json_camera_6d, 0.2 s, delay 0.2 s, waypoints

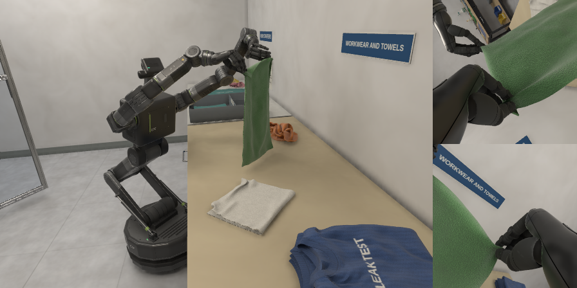R 113 -316 1232, 72 70 5, 63 -61 -49, 0, tips 16 40 124, 22 53 127, 3 49 125, -13 47 122, -28 49 109. L 247 -414 1385, 76 49 -43, 65 -50 57, 0, tips 20 -43 123, 23 -58 128, 2 -47 125, -12 -47 122, -28 -49 109. Base. Camera 1458, -6 -93 -37
{"right": {"position": [0.113, -0.316, 1.232], "rotation": [0.310, -0.377, 0.873, 0.626, -0.610, -0.485], "gripper": 0.000, "thumb": [0.016, 0.040, 0.124], "index": [0.022, 0.053, 0.127], "middle": [0.003, 0.049, 0.125], "ring": [-0.013, 0.047, 0.122], "little": [-0.028, 0.049, 0.109]}, "left": {"position": [0.247, -0.414, 1.385], "rotation": [-0.068, 0.709, 0.702, 0.648, -0.504, 0.571], "gripper": 0.000, "thumb": [0.020, -0.043, 0.123], "index": [0.023, -0.058, 0.128], "middle": [0.002, -0.047, 0.125], "ring": [-0.012, -0.047, 0.122], "little": [-0.028, -0.049, 0.109]}, "base": [0.000, 0.000, 0.000]}

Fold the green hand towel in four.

{"right": {"position": [0.089, -0.294, 1.265], "rotation": [0.309, -0.379, 0.872, 0.626, -0.609, -0.487], "gripper": 0.000, "thumb": [0.020, 0.073, 0.107], "index": [0.019, 0.030, 0.116], "middle": [0.005, 0.041, 0.120], "ring": [-0.013, 0.048, 0.122], "little": [-0.028, 0.049, 0.109]}, "left": {"position": [0.222, -0.391, 1.418], "rotation": [-0.073, 0.708, 0.703, 0.648, -0.503, 0.573], "gripper": 0.000, "thumb": [0.019, -0.074, 0.107], "index": [0.019, -0.031, 0.115], "middle": [0.004, -0.039, 0.121], "ring": [-0.012, -0.048, 0.122], "little": [-0.028, -0.050, 0.109]}, "base": [0.000, 0.000, 0.000]}
